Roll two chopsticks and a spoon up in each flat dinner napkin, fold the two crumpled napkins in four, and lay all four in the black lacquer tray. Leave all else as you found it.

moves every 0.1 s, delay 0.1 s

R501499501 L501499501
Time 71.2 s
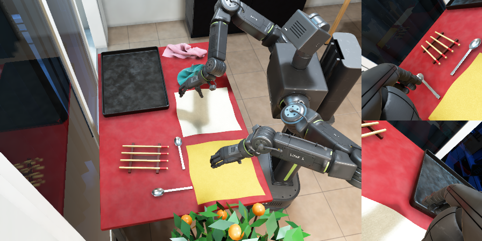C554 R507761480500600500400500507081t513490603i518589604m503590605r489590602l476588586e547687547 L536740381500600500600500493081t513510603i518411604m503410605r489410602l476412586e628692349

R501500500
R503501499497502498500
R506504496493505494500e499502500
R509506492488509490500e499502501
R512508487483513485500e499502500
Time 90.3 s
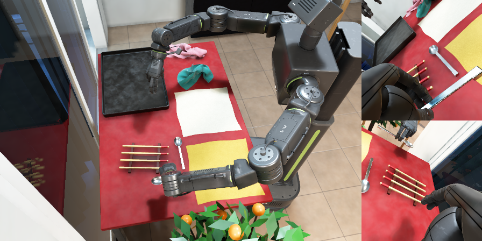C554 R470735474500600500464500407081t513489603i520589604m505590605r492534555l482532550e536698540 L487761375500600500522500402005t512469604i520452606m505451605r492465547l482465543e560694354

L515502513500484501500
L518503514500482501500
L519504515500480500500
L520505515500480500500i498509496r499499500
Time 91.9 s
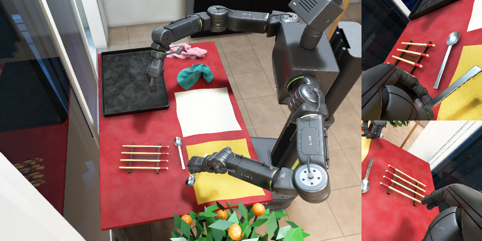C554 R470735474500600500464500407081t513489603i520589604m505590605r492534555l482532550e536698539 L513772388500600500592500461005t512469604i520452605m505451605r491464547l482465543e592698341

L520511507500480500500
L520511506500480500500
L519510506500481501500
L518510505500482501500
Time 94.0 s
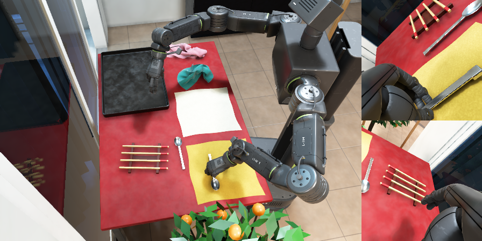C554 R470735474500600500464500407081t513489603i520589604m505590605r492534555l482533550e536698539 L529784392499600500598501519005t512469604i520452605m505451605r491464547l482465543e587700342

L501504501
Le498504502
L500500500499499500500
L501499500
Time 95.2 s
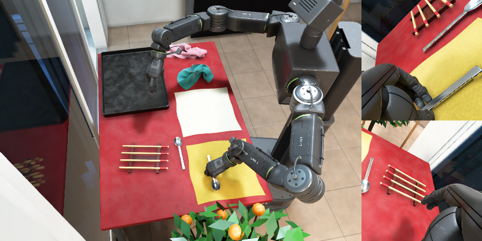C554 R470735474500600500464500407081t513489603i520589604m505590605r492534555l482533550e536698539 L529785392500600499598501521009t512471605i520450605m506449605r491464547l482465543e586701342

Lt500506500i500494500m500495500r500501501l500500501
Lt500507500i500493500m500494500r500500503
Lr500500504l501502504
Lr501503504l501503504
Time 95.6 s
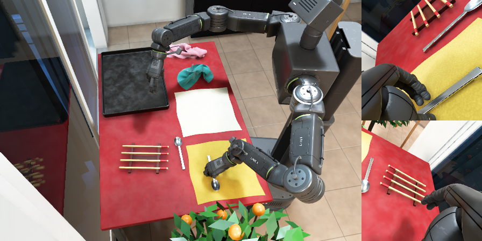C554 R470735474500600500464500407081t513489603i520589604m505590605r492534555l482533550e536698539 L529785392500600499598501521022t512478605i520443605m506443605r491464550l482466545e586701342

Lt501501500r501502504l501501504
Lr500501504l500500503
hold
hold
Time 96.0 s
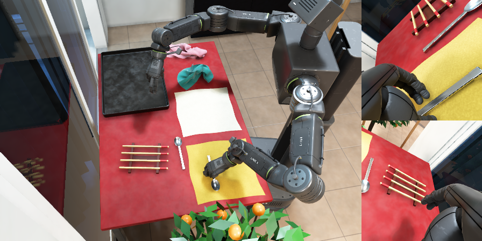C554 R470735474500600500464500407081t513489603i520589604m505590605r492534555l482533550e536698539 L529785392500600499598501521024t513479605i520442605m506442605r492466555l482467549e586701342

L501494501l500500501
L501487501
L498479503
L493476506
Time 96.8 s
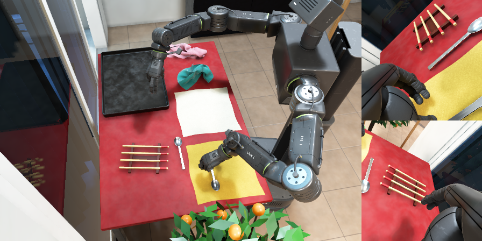C554 R470735474500600500464500407081t513489603i520589604m505590605r492534555l482532550e536698539 L520776398500600500598500520024t513479605i520442605m506442605r491466555l482467550e579700344

L456495533
L459498532500501501500
L463502531
L467504529
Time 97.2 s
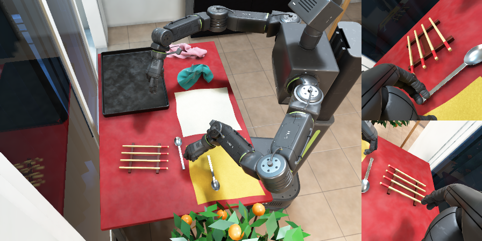C554 R470735474500600500464500407081t513489603i520589604m505590605r492534555l482532550e536698539 L505775409500600500598500519024t513479605i520442605m506442605r491466555l482467550e562700352

L471506527500501500500
L475507523
L481511517
L488515511
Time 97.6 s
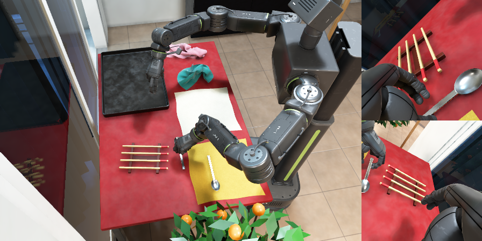C554 R470735474500600500464500407081t513489603i520589604m505590605r492534555l482532550e536697539 L496778417500600500598500518024t513479605i520442605m506442605r491466555l482467550e552703360

L495518506
L499517502
L501514501
L501510500
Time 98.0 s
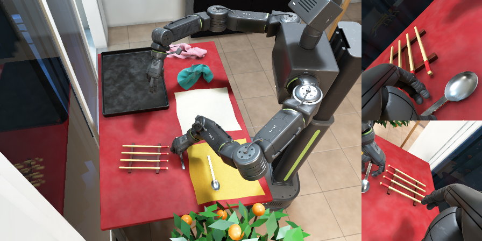C554 R470735474500600500464500407081t513489603i520589604m505590605r492534555l482532550e536697540 L494784419500600500598500518024t513479605i520442605m506442605r491466555l482467550e550706363

hold
L501502500
hold
hold
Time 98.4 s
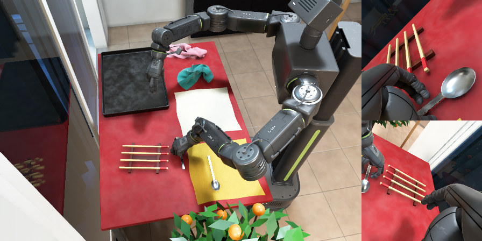C554 R470735474500600500464500407081t513489603i520589604m505590605r492534555l482532550e536697540 L494786419500600500598500518024t513479605i520442605m506442605r491466555l482467550e550707363

hold
L501499501t500496500i500503500m500503500
Lt500494500i500505500m500505500
Lt500494500i500505500m500505500
Lt500494500i500505500m500506500
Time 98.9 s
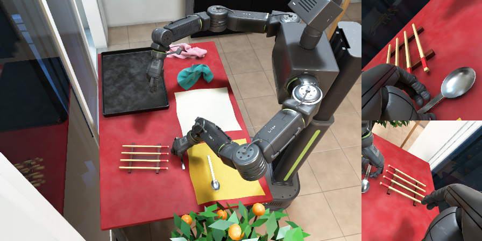C554 R470735474500600500464500407081t513489603i520589604m505590605r492534555l482532550e536698539 L494786419500600500598500518015t513474605i520447605m506446605r491466555l482467550e550707363

Lt500494500i500505500m500506500
Lt500494500i500505500m500506500
Lt500499500i500506500m500501500
Lt500494498i499502499m499503498
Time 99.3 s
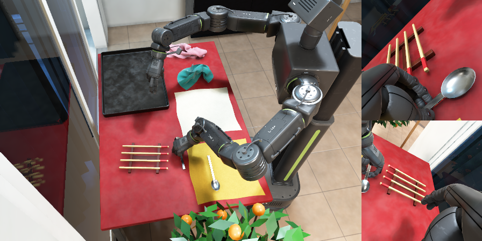C554 R470735474500600500464500407081t513489603i520589604m505590605r492534555l482532550e536697539 L494786419500600500598500518007t513471606i520451606m506451606r491466555l482467550e550707363

Lt501488495i499504498m499505497r500500499l501500499
Lt502482493i498506497m499507497r500500497l501500498
hold
Li499508497m500508496l501500498
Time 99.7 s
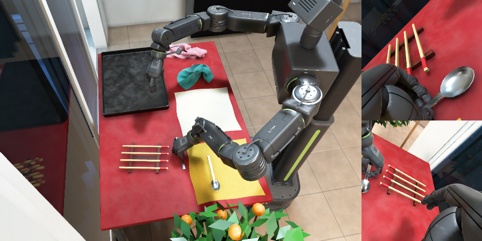C554 R470735474500600500464500407081t513489603i520589604m505590605r492534555l482533550e536698539 L494786419500600500598500518005t513469604i520451605m505451606r492466553l482467548e550707363

Lt501485494i499508497r500500498l501500498
Lr500500498
Lr500500498l500500498
hold
Lm499507497r500500498l500500498
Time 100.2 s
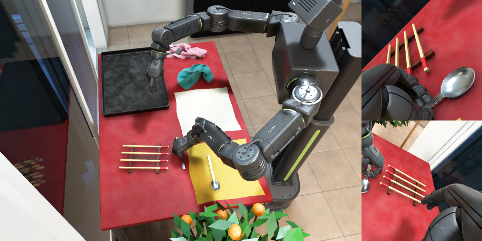C554 R470735474500600500464500407081t513489603i520589604m505590605r492534555l482532550e536697539 L494786419500600500598500518005t513469604i520451605m506451605r492466550l482467545e550707363

hold
L501498500
L501494500r500499498l500499499
L501488501e499491499
L502481504
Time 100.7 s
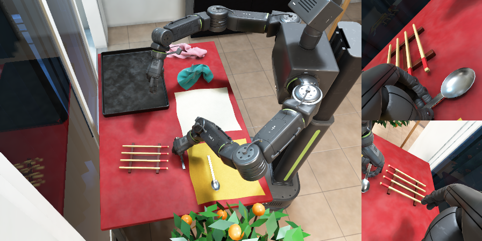C554 R470735474500600500464500407081t513489603i520589604m505590605r492534555l482532550e536697539 L494784419500600500598500518005t513469604i520451605m505451605r492466548l482466544e550706363

L503477509
L507480520
L511485533
L515491544
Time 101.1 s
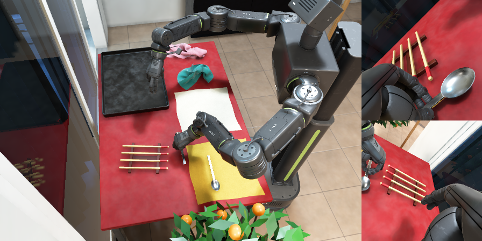C554 R470735474500600500464500407081t513489603i520589604m505590605r492534555l482532550e536697539 L496778424500600500598500518005t513469604i520451605m505451605r492466548l482466543e548703364

L516493550e474503532
L517495553e469493540
L517496553e467485547
L517498553e468481552
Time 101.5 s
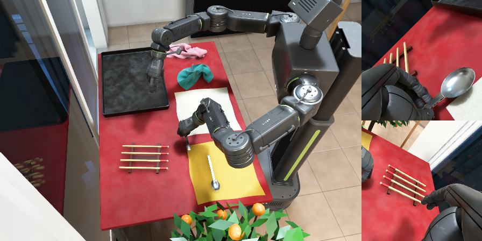C554 R470735474500600500464500407081t513489603i520589604m505590605r492534555l482532550e536698539 L502776441500600500598500518005t513469604i520451605m505451605r492466548l482466543e538702377

L516500551e471480558
L515502549e475480559
L515504546e481482559
L513505542e486483558
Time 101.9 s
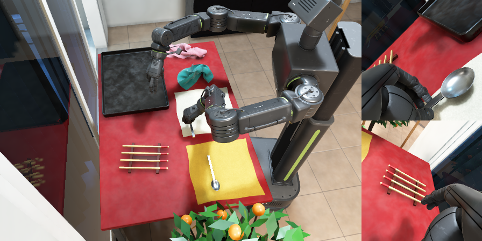C554 R470735474500600500464500407081t513489603i520589604m505590605r492534555l482532550e536698539 L507777459500600500598501518005t513469604i520451605m505451605r492466548l482466543e530696397

L512506539e490492551
L511507535e494501540
L510507531e497508533
L509508527
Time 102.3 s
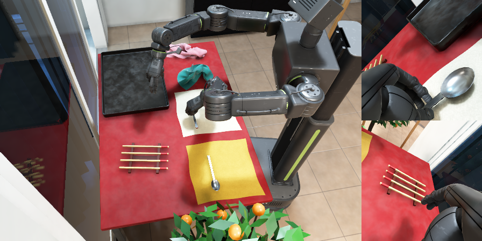C554 R470735474500600500464500407081t513489603i520589604m505590605r492534555l482532550e536697540 L511780471500600499598500518005t513469604i520451605m505451605r492466548l482466543e527694413

L507506523
L506506519
L506505516
L504504512
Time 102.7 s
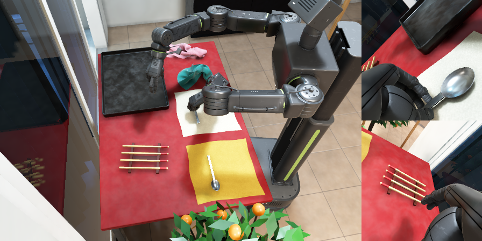C554 R470735474500600500464500407081t513489603i520589604m505590605r492534555l482532550e536697540 L513782479500600499598500518005t513469604i520451605m505451605r492466548l482466543e527698420

L503503509
L502501505
hold
L501499500
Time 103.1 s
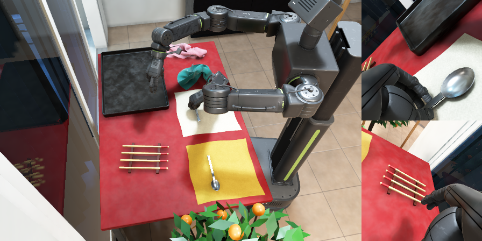C554 R470735474500600500464500407081t513489603i520589604m505590605r492534555l482532550e536697540 L513783481500600500598500518005t513469604i520451605m505451605r492466548l482466543e527699422

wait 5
L501500499
hold
hold
L501502499500501501500
L501505499500502500500
L501506500500502500500
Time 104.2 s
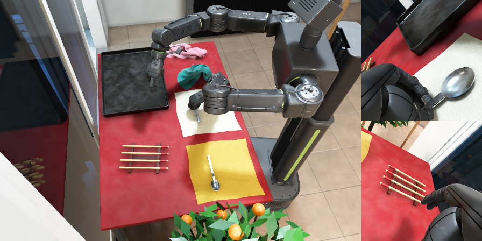C554 R470735474500600500464500407081t513489603i520589604m505590605r492534555l482532550e536697540 L513784481499600500599501517005t513469604i520451605m505451605r492466548l482466543e527700422

L500506500500502500500
hold
hold
hold
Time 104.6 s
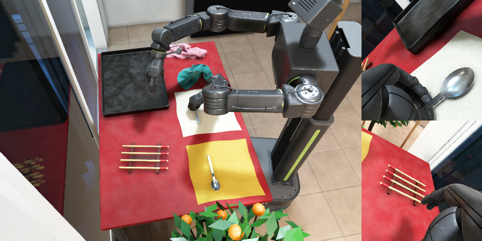C554 R470735474500600500464500407081t513489603i520589604m505590605r492534555l482533550e536697540 L513785481500600500599501515005t513469604i520451605m505451605r492466548l482466543e527701422

hold
Lt500493498i499504499m500504499r500499500
Lt499500500i500501500m500501500r500500499
Lt500501500i500499500m500499500r500501500
Lt500501500i500498500m500498500r500501500
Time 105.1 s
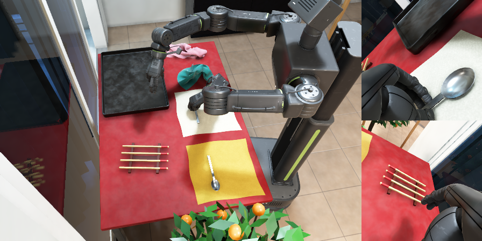C554 R470735474500600500464500407081t513489603i520589604m505590605r492534555l482532550e536697540 L513785481500600500599500515008t512471605i520450606m505450606r492466547l482466543e527701422

Lt500501500i500497500m500497500
Lt500502500i500497500
Lt500508500i500493500m500494500r500500502l500500502
Li500495500r500499504l500501502
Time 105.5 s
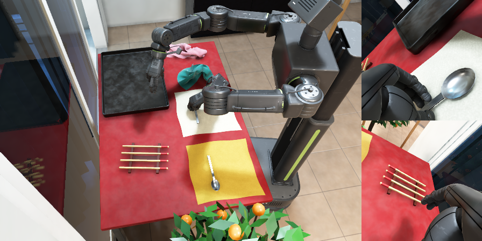C554 R470735474500600500464500407081t513489603i520589604m505590605r492534555l482532550e536697540 L513785481500600500599500515015t512474605i520446606m505447606r492466548l482466544e527701422

Lr500500504
Li500499500l500501504
Lr500500502
Lr500500502
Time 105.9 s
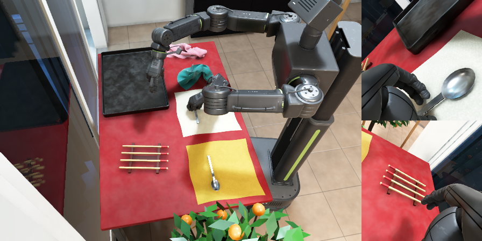C554 R470735474500600500464500407081t513489603i520589604m505590605r492534555l482533550e536697540 L513785481500600500599500515024t512479605i520443606m505443606r492466552l482467548e527701422

hold
Lr500500502l501500501
hold
Lr500500502
Ll500500501
hold
R501500500t500505501i500492501m500494500 L501497500t500504500i500495500m500495500
R502501501t500511501i500486501m500489500 L501491500t500510500i500490500m500490500e500493500
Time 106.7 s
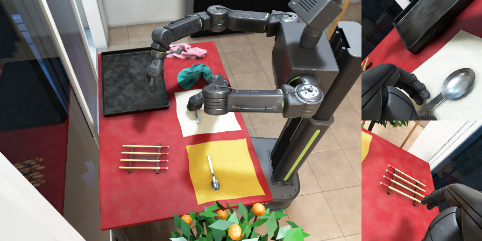C554 R470735474500600500464500407081t513491604i520587605m505588605r492534555l482532550e536697540 L513785481500600500599500515026t512480605i520442606m505442606r492466556l482467550e527700422

R503502502t500512501m500488500 L501483499500501500500t500515500i500485500m500485500e499486496
R503503503t500505500i500496500m500495500e500503501 L501475498t500513500i500487500m500487500e499477496
R503505504500499500500t500505500i500498500m500495500 L499473492500505500500m500492499e500472489
R503505504t500505500i500497500m500498500e501504502 L496473483500510500500e501469478
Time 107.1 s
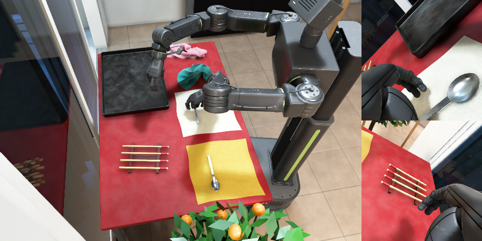C554 R470736475500600500464500407063t513501605i520576605m505578605r492534555l482533550e537698541 L513778480500600500599500514056t512495605i520426606m505426606r492466556l482467550e527694420

R504507504t500517500i500491500m500492499r500500498l501501498e501505503 L493479475500516500500
R505506504500499500500t500504500i500498500m500498500r500499500l501500500 L491483470500519500500
R506508505500498500500t500497500i500503500 L490488469500521500500
R505509507r500500501l500500501 L490490469500521500500e509493450
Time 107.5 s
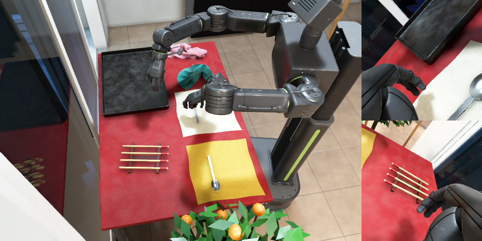C554 R472738477500600500466500406051t513509605i520572605m505573605r492533555l482533550e537700543 L510772471499600500600501493058t512496605i520425606m505425605r492466556l482467550e528685407

R505510508500498500500m500501500 L490491471500521500500e512500447
R505511508500498500500m500501500 L490493472500521500500e514505449
R506511509500498500500 L489494474500522500500e516506453
R506511510500498500500 L489494476500522500500e517505457
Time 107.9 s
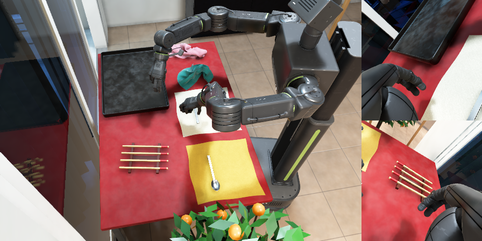C554 R473742480500600500468500405058t513505605i520575605m505574605r492534556l482533550e539702546 L506770461499600500595500468058t512496605i520425606m505425605r492466556l482467550e533685389

R507512510500498500500 L489496478500521500500e517507462
R507513510500498500500 L488497481500521500500e515506470
R506512509500498500500 L487498483500521500500e513504476
R506511509500498500500 L487499486500521500500e510500483
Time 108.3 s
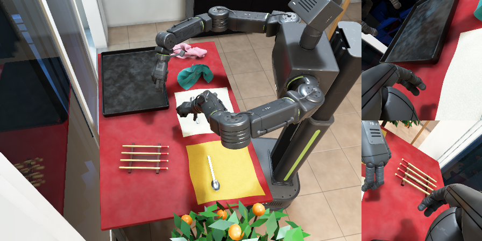C554 R475747483500600500470500404058t513505605i520575605m505575605r492534556l482533550e540705549 L502769454500600500583500445058t512496605i520425606m505425605r492466556l482467550e538687378

R505511509500498500500 L487499488500521500500e506498491
R505510509500498500500 L487499490500521500500e503493497
R505509508500498500500 L487499491500522500500e500490502
R505509507500498500500 L487499491500522500500e498489506
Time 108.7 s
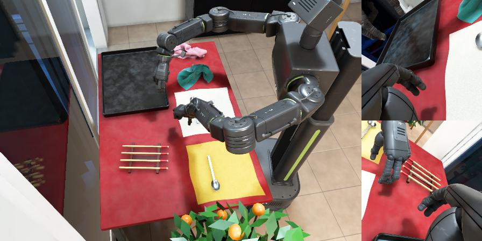C554 R476750486500600500473500404058t513505605i520575605m505575605r492534556l482533550e541707551 L497769450500600500567500426058t512496605i520425606m505425605r492466556l482467550e540685375

R505509507 L486499492500521501500e497495506
R505509507500498500500 L485498492500521501500e499508500
R505508507 L486499493500521501500
R505508506 L487499493500522500500
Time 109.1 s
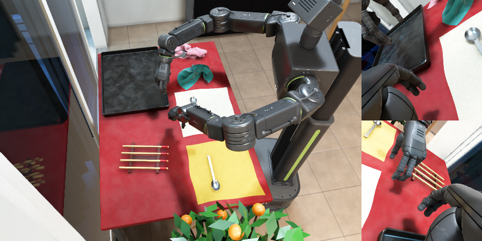C554 R478754488500600500475500403058t513505605i520575605m505575605r492534556l482533550e542709553 L491768448500600499546500411058t512496605i520425606m505425605r492466556l482467550e540686375

R504507506500499500500 L488499493500522500500
R504507506 L488499494500522500500
R504506506500498500500 L488499494500521501500
R504506505 L488499495500520501500
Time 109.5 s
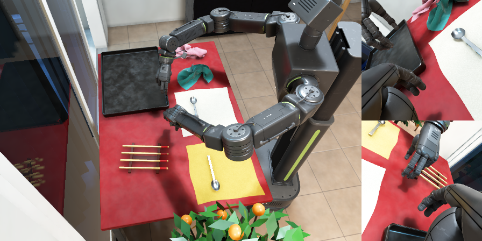C554 R479756490500600500476500403058t513505605i520575605m505575605r492534556l482533550e543710555 L487768445500600500522500403058t512496605i520425606m505425605r492466556l482467550e539697375

R504505504 L488499496500519501500
R504505504500499500500 L489499497500518500500
R503505504 L490500497500516500500e489509519
R503504504 L492500498500515500500
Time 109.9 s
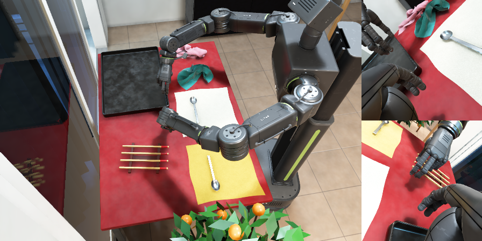C554 R479758491500600500477500403058t513505605i520575605m505575605r492534556l482533550e544711556 L482768444500600500501500400058t512496605i520425606m505425605r492466556l482467550e537701379

R503504504 L492499498500513501500
R503503504500499500500 L493499498500511501500
R503503503 L495499498500509500500
R502502502 L496499499500508500500
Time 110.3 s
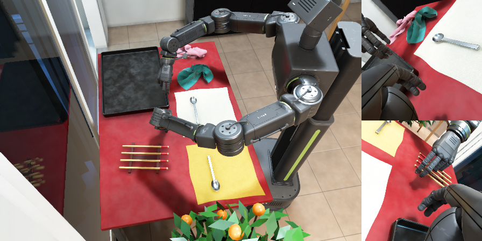C554 R480760493500600500478500402058t513505605i520575605m505575605r492534556l482533550e545712556 L479768443499600500486500401058t512496605i520425606m505425605r492466556l482467550e535703384

R502502502 L497499500500506500500
L498499500499505500500
R502501501 L499499500499503500500
L500499500
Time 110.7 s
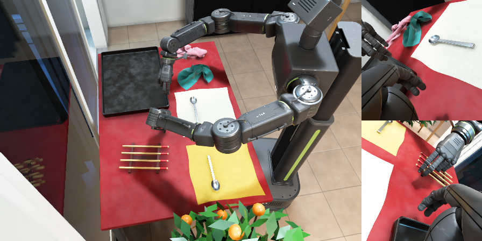C554 R480761493500600500478500402058t513505605i520575605m505575605r492534556l482533550e545713557 L478768443500600500480500402058t512496605i520425606m505425605r492466556l482467550e534704387

hold
hold
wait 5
B503502504
B513509516
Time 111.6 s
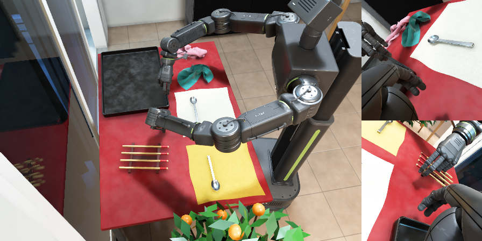C554 R480761493500600500478500402058t513505605i520575605m505575605r492534556l482533550e545713556 L478768443500600500480500402058t512496605i520425606m505425605r492466556l482467550e533704387

R501499499 B525519532
B535527545
B540531551
B539529550
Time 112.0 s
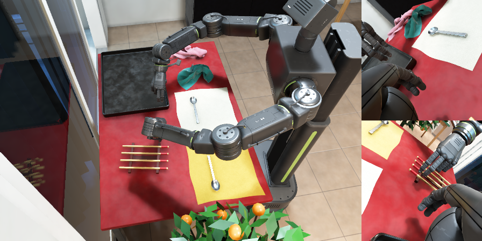C554 R467761472500600500488500401058t513505605i520575605m505575605r492534556l482533550e522713537 L470768422500600499489499401058t512496605i520425606m505425605r492466556l482467550e530704368

B531523540
B519514525
hold
hold
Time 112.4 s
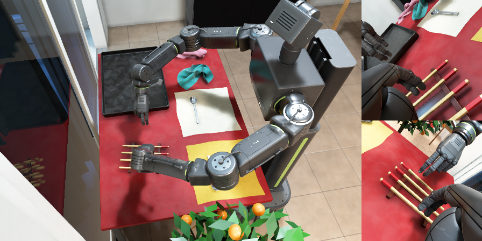C554 R456761447500600500498500400058t513505605i520575605m505575605r492534556l482533550e507712524 L463769398500600500499500400058t512496605i520425606m505425605r492466556l482467550e529704354

hold
hold
hold
hold
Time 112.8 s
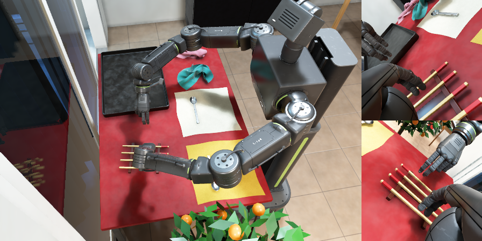C554 R457761449500600500498500400058t513505605i520575605m505575605r492534556l482533550e508713524 L464768399500600499499499400058t512496605i520425606m505425605r492466556l482467550e529704355

hold
hold
hold
hold
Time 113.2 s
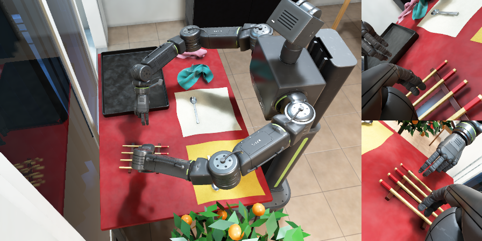C554 R457761449500600500498500400058t513505605i520575605m505575605r492534556l482533550e508713524 L464768399500600500499500400058t512496605i520425606m505425605r492466556l482467550e529704355

hold
L498502502
L494504504
L488509506
L485513507
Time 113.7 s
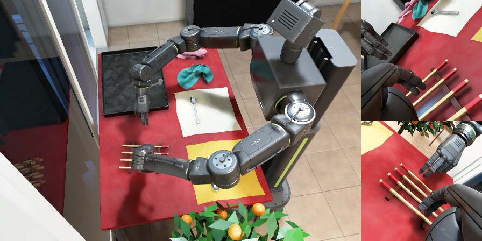C554 R457761448500600500498500400058t513505605i520575605m505575605r492534556l482533550e508713524 L462769400500600500499500400058t512496605i520425606m505425605r492466556l482467550e527705358

L485518507500501500500
L488520506
L493521504
L497519502
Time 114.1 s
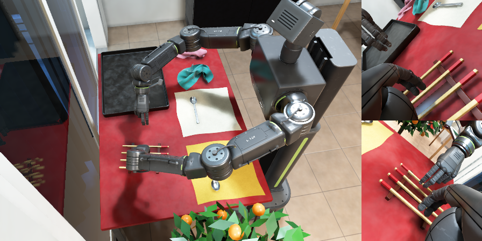C554 R456761449500600500498500400058t513505605i520575605m505575605r492534556l482533550e508713524 L457776402500600500498500400058t512496605i520425606m505425605r492466556l482467550e523711368

L500517500
L501515500
L502511500
L502508500
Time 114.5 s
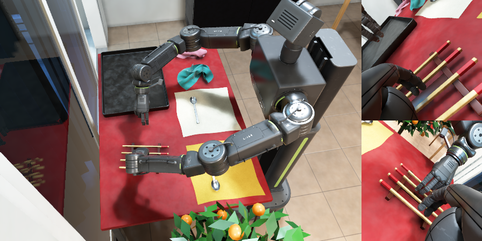C554 R457761449500600500498500400058t513505605i520575605m505575605r492534556l482533550e508713524 L456782402500600500498500400058t512496605i520425606m505425605r492466556l482467550e523715372

hold
hold
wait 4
L503498501
hold
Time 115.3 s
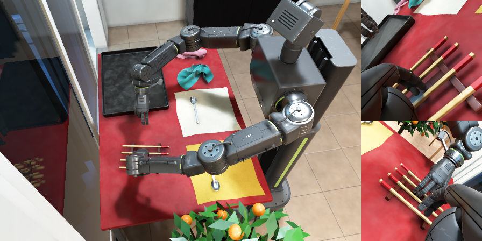C554 R457761449500600500498500400058t513505605i520575605m505575605r492534556l482533550e508713524 L456784402500600500498500400058t512496605i520425606m505425605r492466556l482467550e523716372

hold
hold
Lt500499500i500501500m500503500
Lt500497500i500504500m500505500
Lm500505500
